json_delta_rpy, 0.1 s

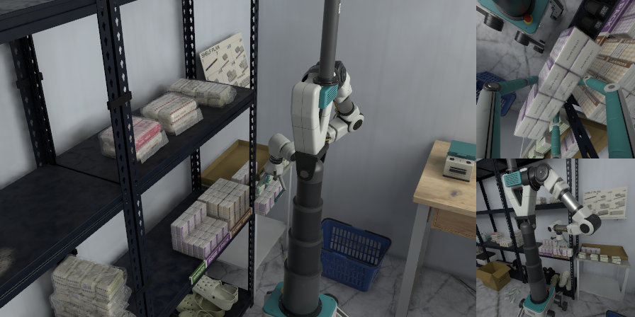R 260 -183 801, 19 -2 -98, 98 -1 19, 65, tips 0 -44 200, 31 19 199, -31 19 200. Base. Camera -547 1643 2117, 40 -77 -49, -89 -46 0

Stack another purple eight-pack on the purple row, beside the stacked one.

{"arm": {"position": {"x": 0.0, "y": 0.4, "z": -0.1}, "grip": 0.29}, "base": {"forward": 0.5, "left": 22.4, "turn_left": 0.0}}
